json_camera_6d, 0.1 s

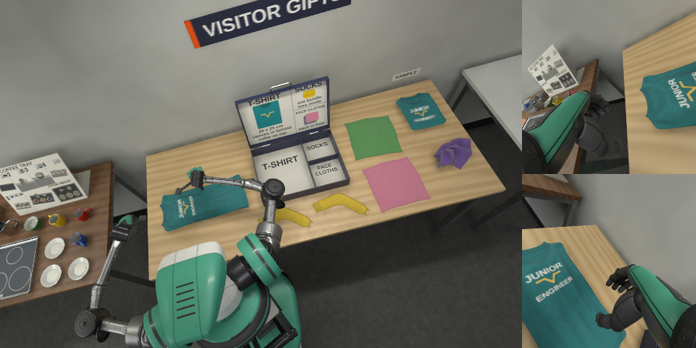R -312 47 1498, 16 46 87, -57 -68 46, 56, tips 15 11 124, 21 82 125, 4 82 125, -13 83 121, -28 84 109. L -590 255 1437, 16 45 88, 59 67 -45, 56, tips 15 -11 124, 21 -82 125, 4 -82 125, -13 -83 121, -28 -85 109. Base. Camera 2270, -16 -46 -87
{"right": {"position": [-0.312, 0.047, 1.498], "rotation": [-0.805, 0.572, -0.158, -0.572, -0.678, 0.462], "gripper": 0.056, "thumb": [0.015, 0.011, 0.124], "index": [0.021, 0.082, 0.125], "middle": [0.004, 0.082, 0.125], "ring": [-0.013, 0.083, 0.121], "little": [-0.028, 0.084, 0.109]}, "left": {"position": [-0.590, 0.255, 1.437], "rotation": [0.795, -0.585, 0.159, 0.585, 0.672, -0.453], "gripper": 0.056, "thumb": [0.015, -0.011, 0.124], "index": [0.021, -0.082, 0.125], "middle": [0.004, -0.082, 0.125], "ring": [-0.013, -0.083, 0.121], "little": [-0.028, -0.085, 0.109]}, "base": [0.000, 0.000, 0.000]}

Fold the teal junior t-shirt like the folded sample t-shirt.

{"right": {"position": [-0.313, 0.048, 1.498], "rotation": [-0.805, 0.572, -0.157, -0.572, -0.679, 0.461], "gripper": 0.056, "thumb": [0.015, 0.012, 0.124], "index": [0.021, 0.082, 0.125], "middle": [0.004, 0.082, 0.125], "ring": [-0.013, 0.082, 0.121], "little": [-0.028, 0.085, 0.109]}, "left": {"position": [-0.592, 0.256, 1.437], "rotation": [0.795, -0.585, 0.159, 0.585, 0.672, -0.453], "gripper": 0.056, "thumb": [0.015, -0.011, 0.124], "index": [0.021, -0.081, 0.125], "middle": [0.004, -0.082, 0.125], "ring": [-0.013, -0.083, 0.121], "little": [-0.028, -0.085, 0.109]}, "base": [-0.001, -0.019, 0.064]}
